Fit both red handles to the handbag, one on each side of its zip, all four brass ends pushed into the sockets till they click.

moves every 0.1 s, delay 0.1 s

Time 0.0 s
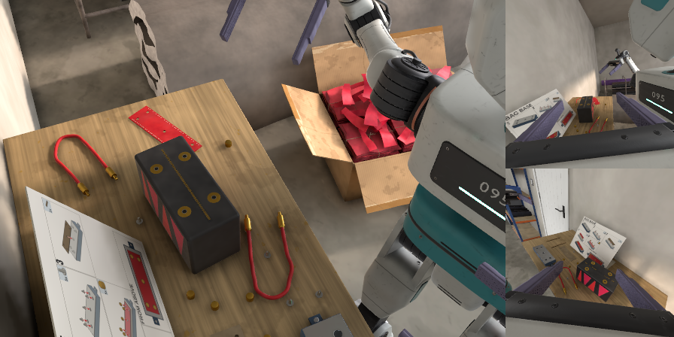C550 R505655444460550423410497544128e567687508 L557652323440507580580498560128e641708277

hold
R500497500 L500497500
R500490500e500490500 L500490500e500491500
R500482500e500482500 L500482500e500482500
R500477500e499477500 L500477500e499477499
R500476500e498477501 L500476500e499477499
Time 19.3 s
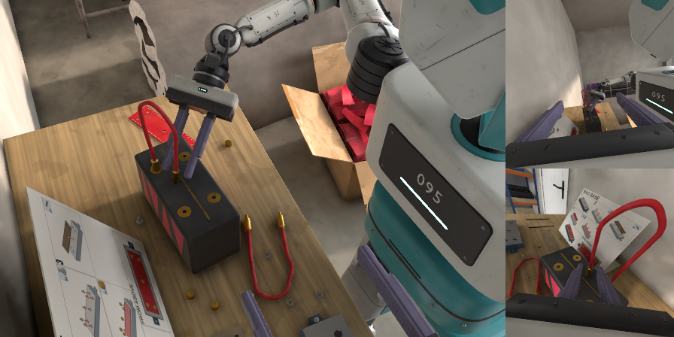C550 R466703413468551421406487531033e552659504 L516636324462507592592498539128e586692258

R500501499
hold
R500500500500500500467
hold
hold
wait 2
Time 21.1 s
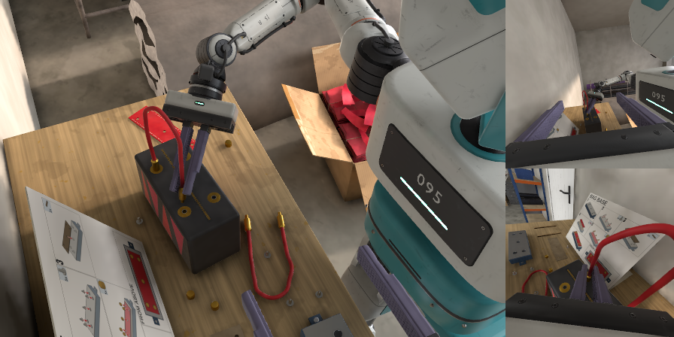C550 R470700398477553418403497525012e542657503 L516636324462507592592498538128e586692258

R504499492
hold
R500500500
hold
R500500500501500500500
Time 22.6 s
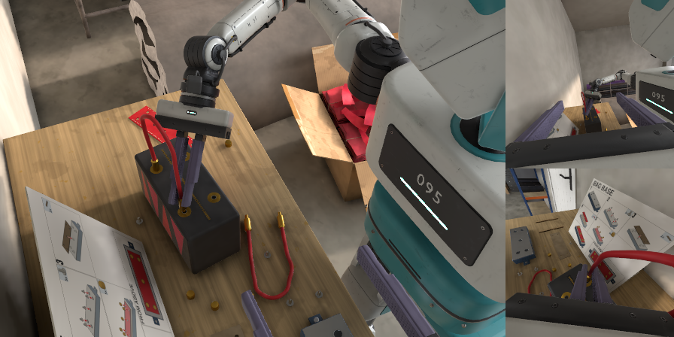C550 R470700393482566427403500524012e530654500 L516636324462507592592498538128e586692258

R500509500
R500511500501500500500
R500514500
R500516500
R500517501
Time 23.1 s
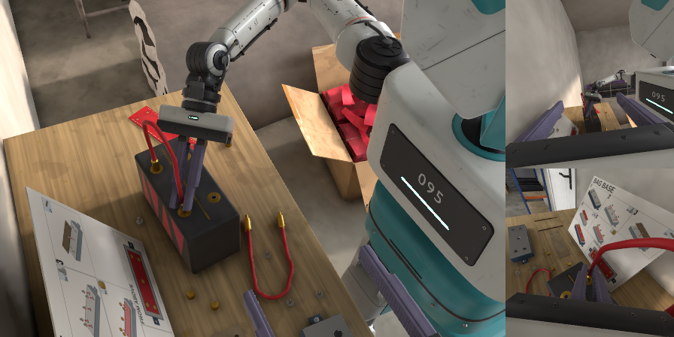C550 R470704393481565426403499524012e530653500 L516636324462507592592499538128e586692258

R500515501
hold
hold
R500506501
R500501501
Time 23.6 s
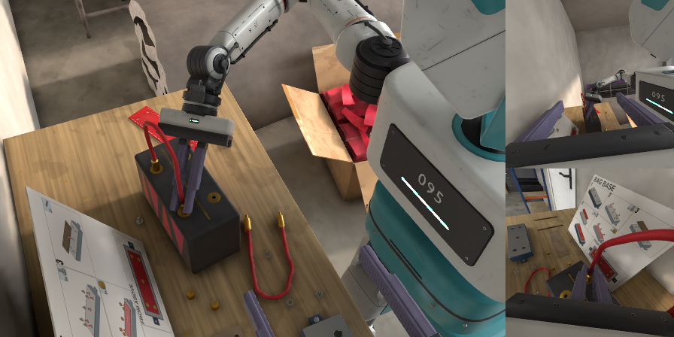C550 R470705393481565426403499524012e530653500 L516636324462507592592499538128e586692258

R500497500
R500493500
R500492500
hold
hold
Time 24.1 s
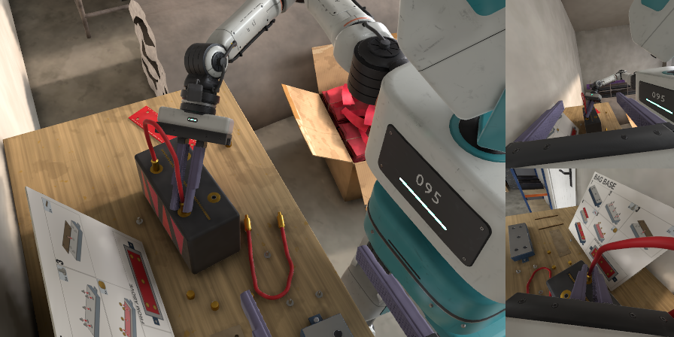C550 R470704393482567428403500524012e529653500 L516636324462507592592498538128e586692258

hold
hold
hold
R500504500
R500508500
R500512500
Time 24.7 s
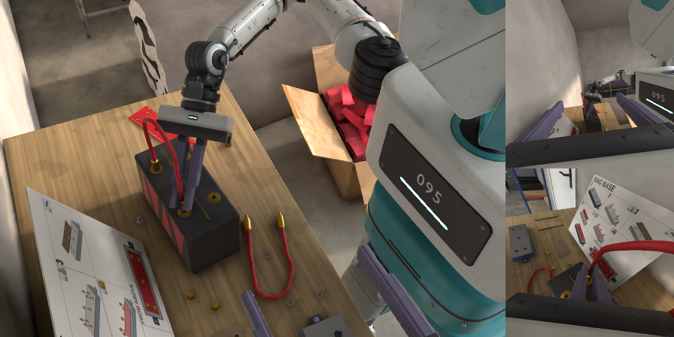C550 R470703393482566427403500524012e530653500 L516636324462507592592498538128e586692258

R500515500
R500517501
R500519502
R500518502
R500519502
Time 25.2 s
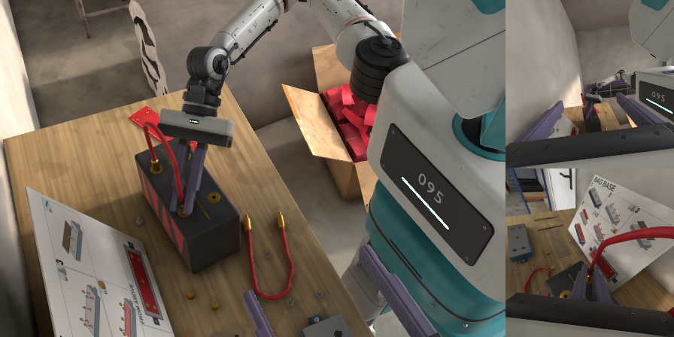C550 R470705393481564426403499524013e530653500 L516636324462507592592499538128e586692258

hold
R500516502
R500511501
R500505501
R500500501
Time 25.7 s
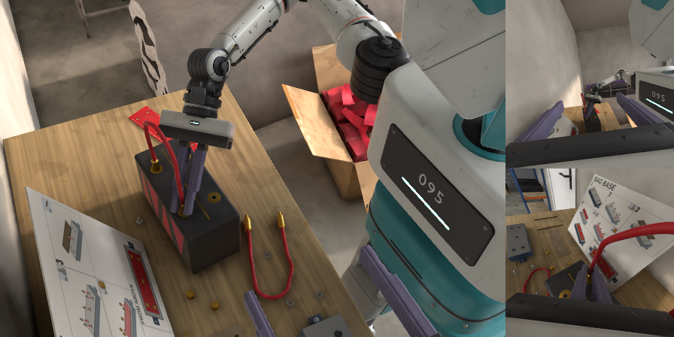C550 R470706393481564426403499524012e530653500 L516636324462507592592499538128e586692258

R500496501
R500495501
hold
hold
hold
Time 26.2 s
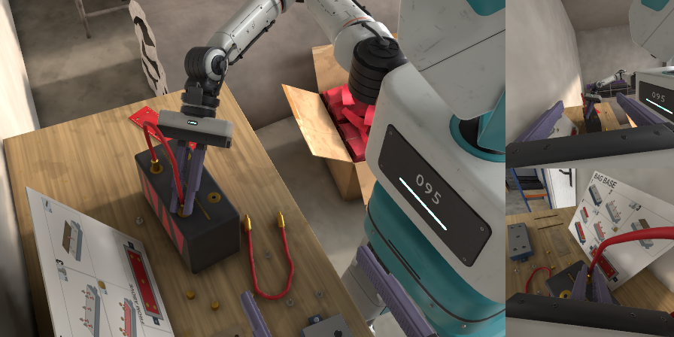C550 R470706393482566427403500524012e529653500 L516636324462507592592498538128e586692258

R500496502500500500521
hold
hold
hold
hold
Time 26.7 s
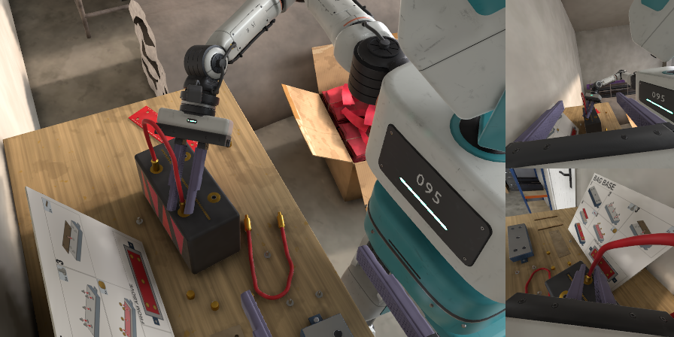C550 R470704393482566427403500524031e529653500 L516636324462507592592498538128e586692258

R501502500500500500500
R501502500
R502498504
R502493508
R503487515e516506504
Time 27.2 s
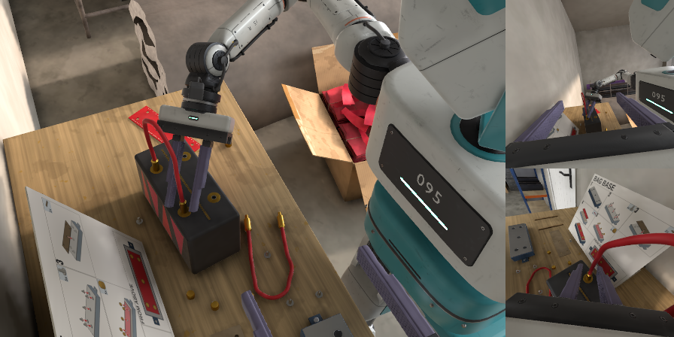C550 R470704394482566427403500524033e530653501 L516636324462507592592498538128e586692258

R505481522
R506478525
R506480523
R504485517
R502490511
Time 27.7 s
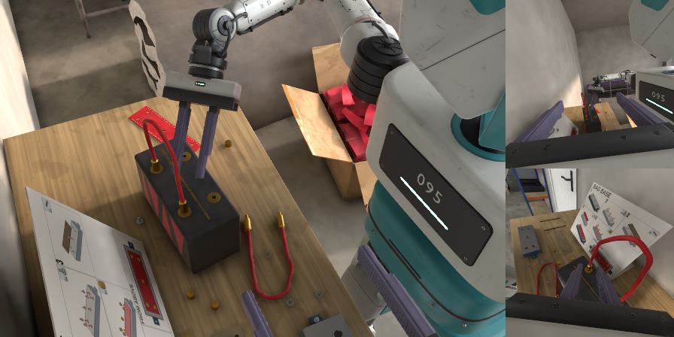C550 R473693406481566427403499524033e542655503 L516636324462507592592498538128e586692258

hold
R500499501
hold
hold
B496500498
B487500491
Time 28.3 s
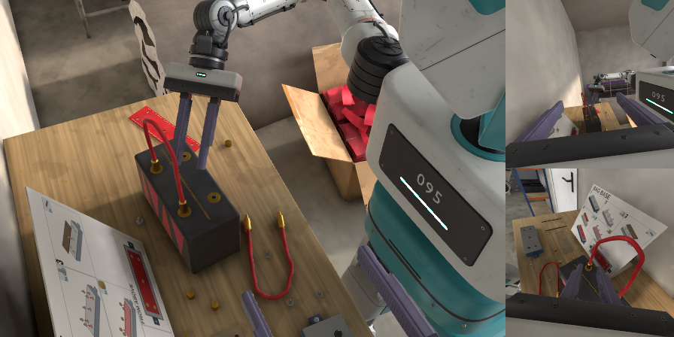C550 R474692408482566427403500524033e544656504 L516636324462507592592498538128e586692258

B475500482
B463501472
R502499502 L502499502 B452502465
B444502459
B440502455
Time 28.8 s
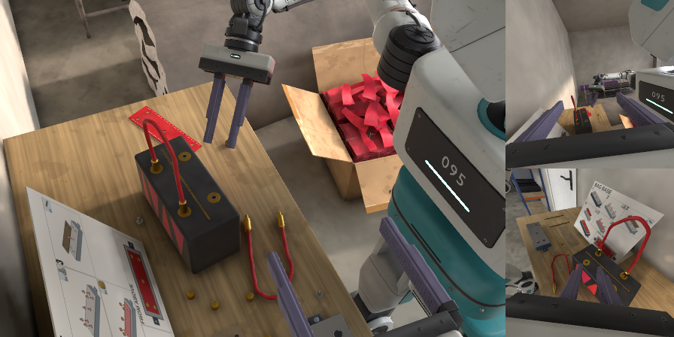C550 R490692424476566429405500532033e568656514 L525636337469507595595498531128e590692266

B438503454
R500500500 B439503455
L500500499 B443502458
B450502462
B459501469
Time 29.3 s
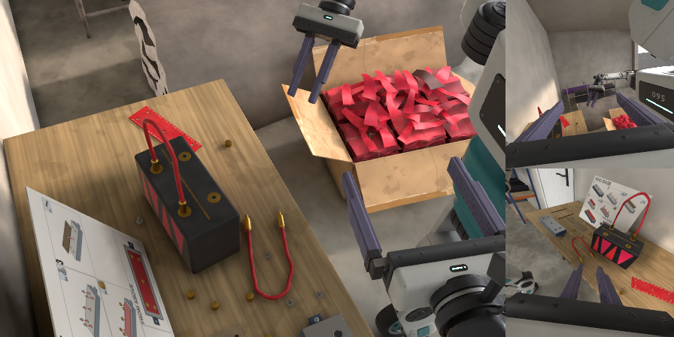C550 R531691454464566434412500547033e623656529 L551636362486507599599499514128e602692281

B471501478
B484500488
R497501498 L498501498
hold
hold
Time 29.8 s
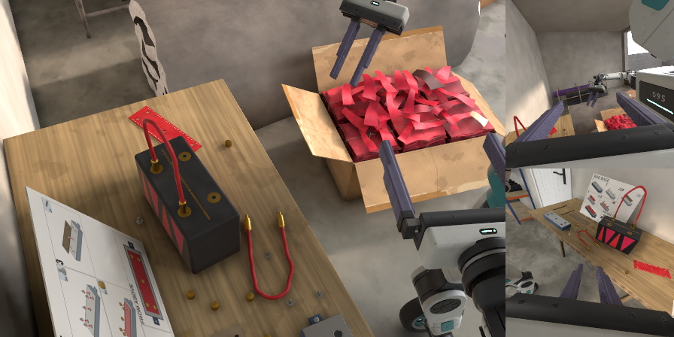C550 R549691464459566437416500554033e646656533 L562636371493507599600499507128e607692287

hold
hold
hold
R500500500
hold
hold
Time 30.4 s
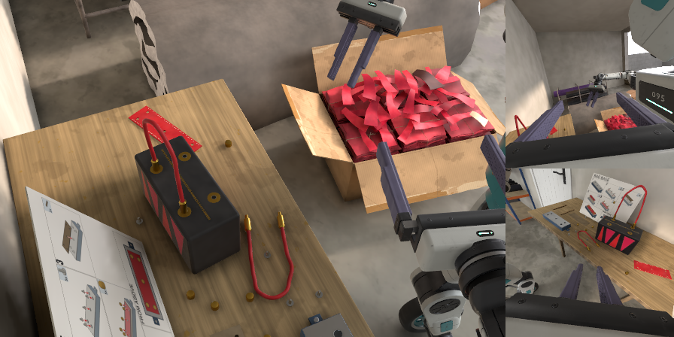C550 R548692464460566436416500554033e645656533 L561636371493507599600498507128e607692287

hold
R497503497501499500500
R492507492503497499504
R486513485506494498500
R481517478508492498500
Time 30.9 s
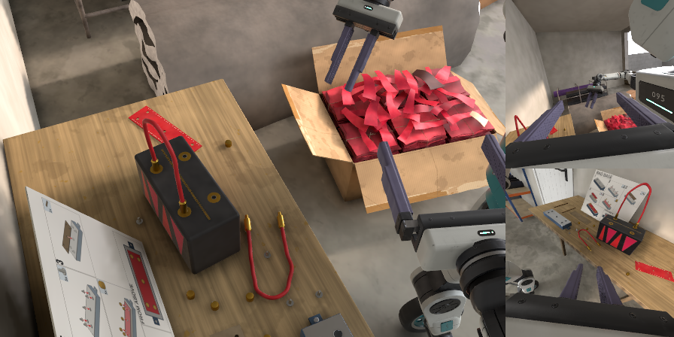C550 R546694462462568437414499551033e641655533 L562636371493507599600499507128e607692287

R478519471510491498500
R478520467512490499500
R481519465514490499500
R483517464515490500500
R485515464515491501500
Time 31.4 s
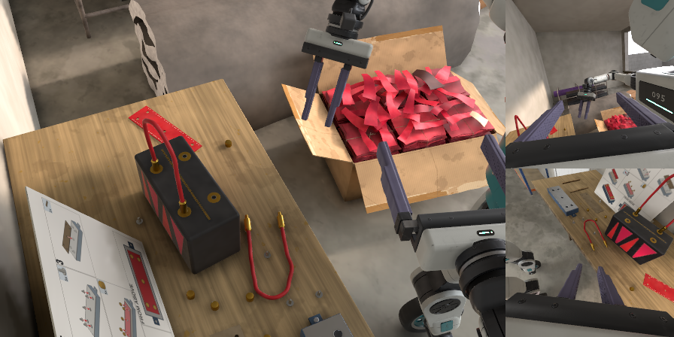C550 R534704445476582448406494533037e609652531 L561636371493507599600498507128e607692287

R487513465515491501500e445493469
R490512466515492501500e449490465
R491511467515493501500e452490459
R492511469516493501500
R493510472516493501500
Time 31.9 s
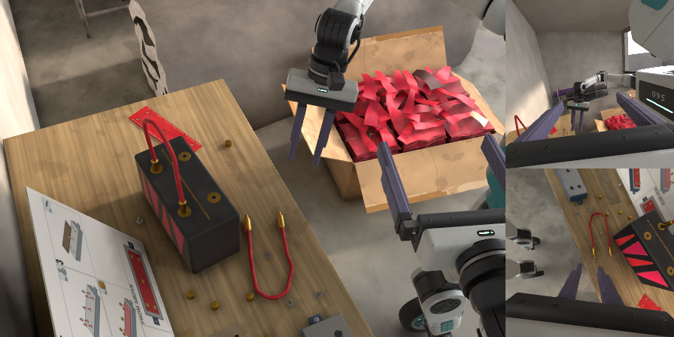C550 R527711426483594471402487514037e578648514 L561636371493507599600498507128e607692287

R494510473516494500500
R494510476516494500500
R494511478517495500500
R494512480517495499500
R495512483517496499500
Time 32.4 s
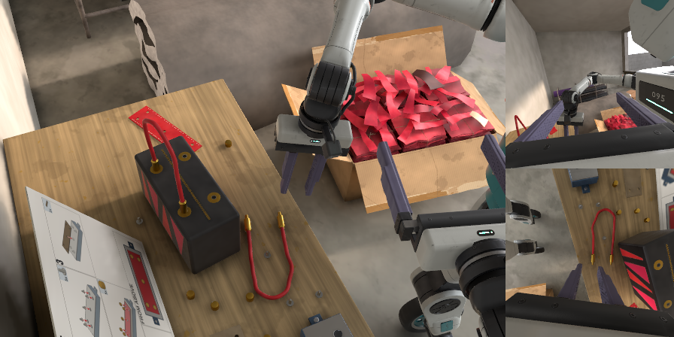C550 R523717413487599500401487498037e560644486 L561636371493507599600498507128e607692287

R495513485517497498500
R494513488517497498500
R494514491517497497500
R494513493515498497500
R495512495513499498500
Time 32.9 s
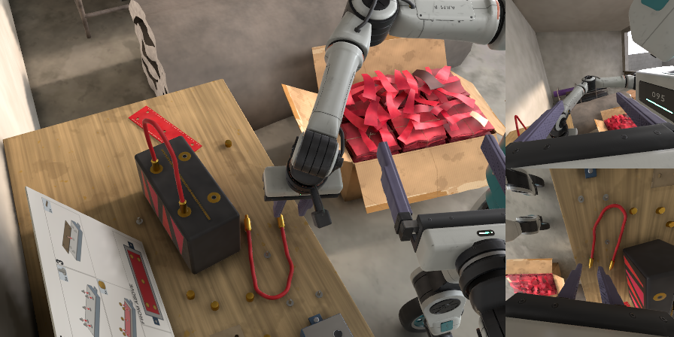C550 R520725406493595531401496489037e554646456 L561636371493507599600498507128e607692287

R496508497509499498500
R497505498506500499500
R498503500503500500500
hold
hold
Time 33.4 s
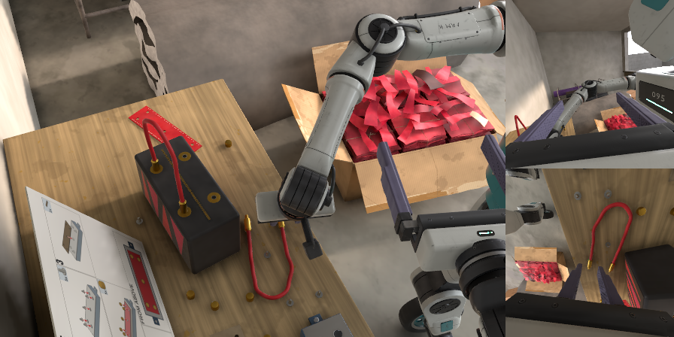C550 R518728405495590543401500489037e555650441 L561636371493507599600498507128e607692287

hold
R500505503
R499512506
R498520510
R498524512499501500500
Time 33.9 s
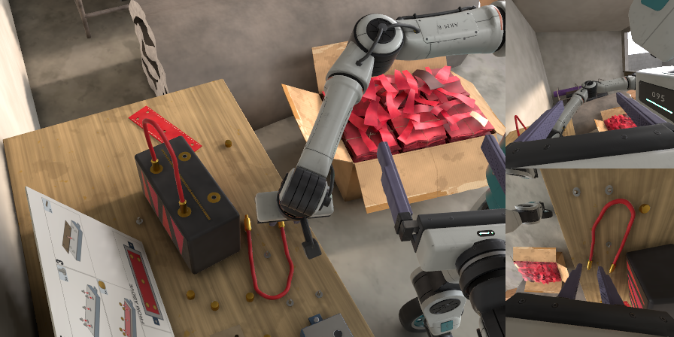C550 R518731407495590543401500489037e555651442 L561636371493507599600498507128e607692287

R499521511
R499517508
R499512505
R499507504
R500503502
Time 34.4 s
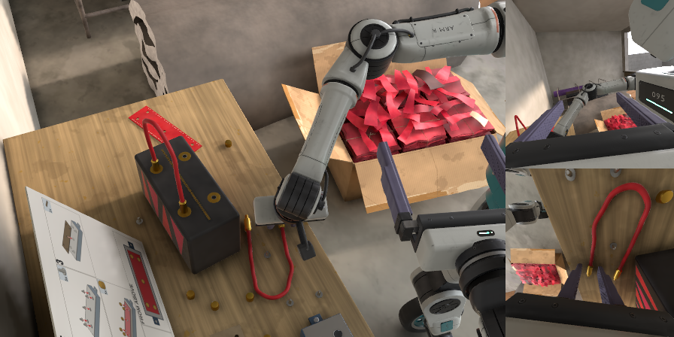C550 R517741411495590542401500490037e554656446 L561636371493507599600498507128e607692287

hold
hold
R500500500500500500463
hold
hold
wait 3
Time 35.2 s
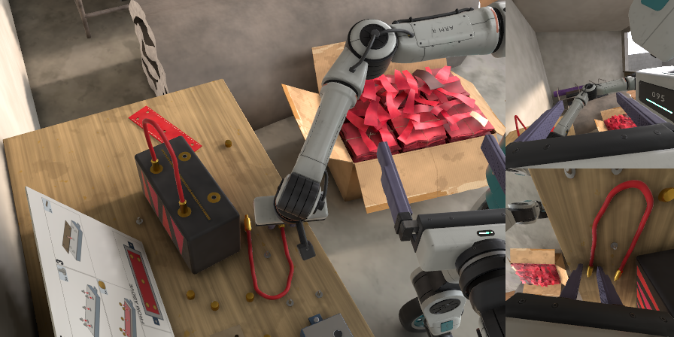C550 R518741412495590542401500490023e554656446 L561636371493507599600498507128e607692287

hold
hold
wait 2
R500494500
R500487500
R500477500
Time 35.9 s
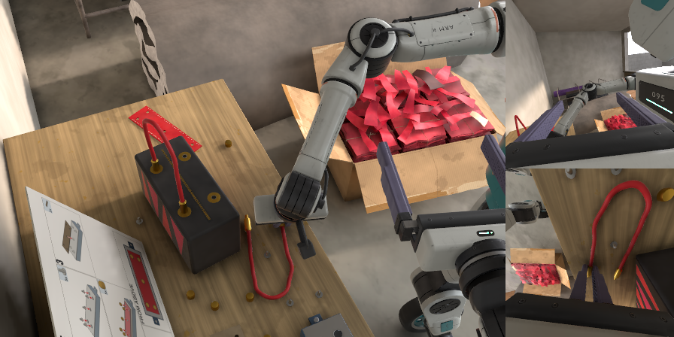C550 R517740412495590542401500490012e554656446 L561636371493507599600498507128e607692287

R500468500
R501459501499499500500
R502454502496499501500
R503453503493499501500
R504454505490498501500e503470533
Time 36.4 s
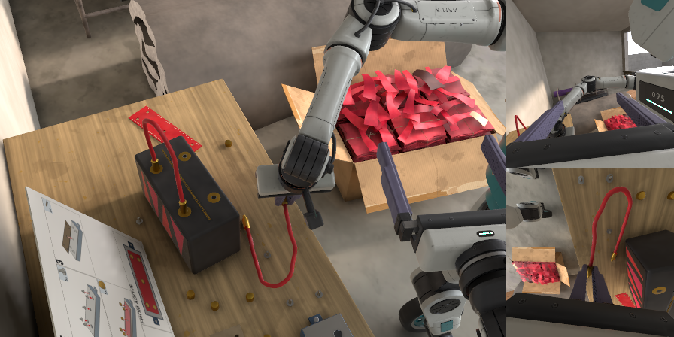C550 R518719412493592538401498488012e554645452 L561636371493507599600498507128e607692287

R506456506487498502500
R507458506484498502500
R507461505483498502500
R507464504482498501500
R506466503483499501500
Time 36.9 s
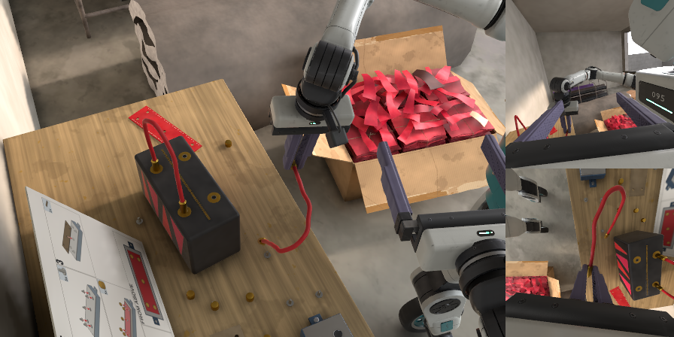C550 R521696415487598511402488486012e558632475 L561636371493507600600498507128e607692287

R505468502483500501500
R505471501483501500500
R505474501482502500500
R504477500482502500500
R502480499483503499500
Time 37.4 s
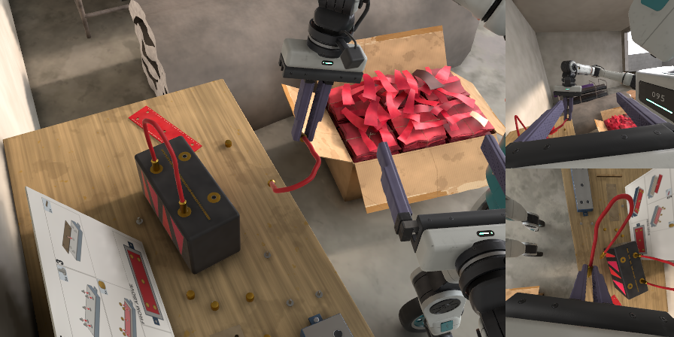C550 R524680416484596478402482492012e566632495 L561636371493507599600498507128e607692287

R501483497483504498500
R499486496483504499500
R497489496483505499500
R495492496484506498500
R491495496484507498500
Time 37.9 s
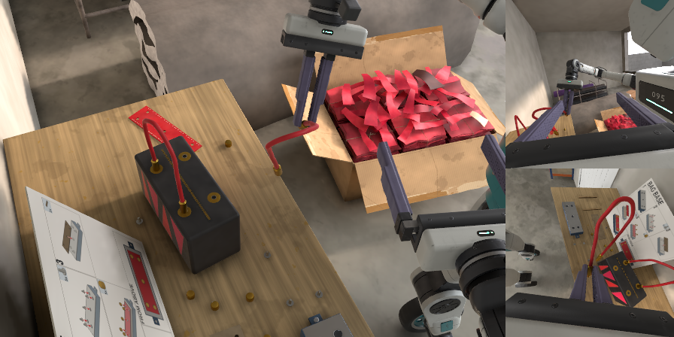C550 R524672414482585451402483506012e573638507 L561636371493507599600498507128e607692287

R488498495484508499500
R485501494485508499500
R482504494485508499500e508512510
R477507494485509499500e507511508
R473510494485510499500
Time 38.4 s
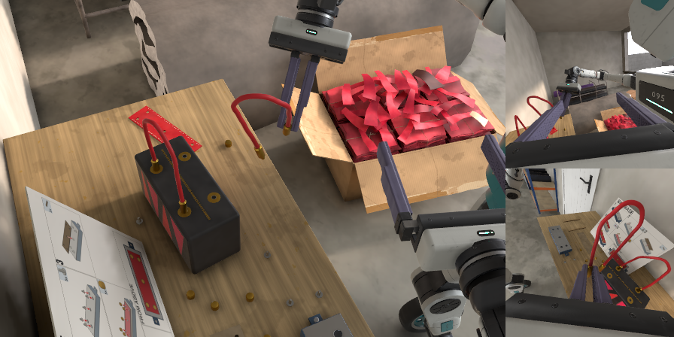C550 R516672412475568431404489525012e578645513 L561636371493507599600498507128e607692287

R467513495486511500500
R463515494487512501500
R460517494488512501500
R459519495489511502500
R463522496491509502500
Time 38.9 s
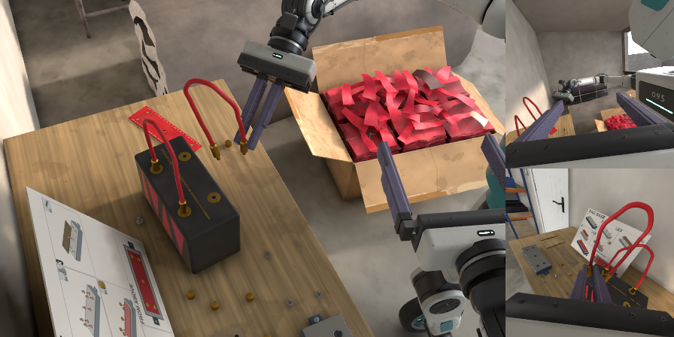C550 R496680409459550423411498546012e578654513 L561636371493507599600498507128e607692287

R470524497493507502500
R480525497496505502500
R490526497498503501500
R497524496
R500520495
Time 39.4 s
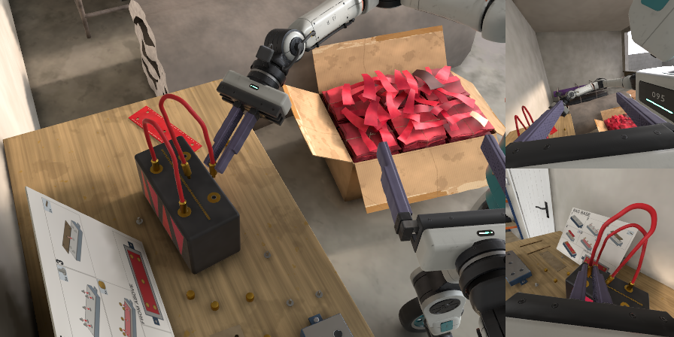C550 R484694408451541423416500554012e574662509 L561636371493507599600498507128e607692287

R501513493
R502508492
R502505494
R501503497
hold
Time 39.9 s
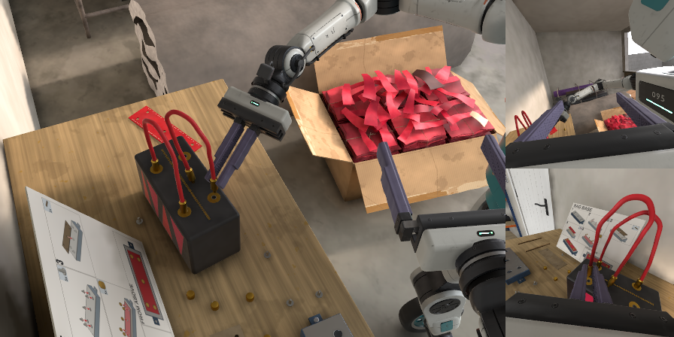C550 R485699404451541424416500554012e573665507 L561636371493507599600498507128e607692287

hold
hold
R499504500500500501500
R498508501499500501500
R499509501
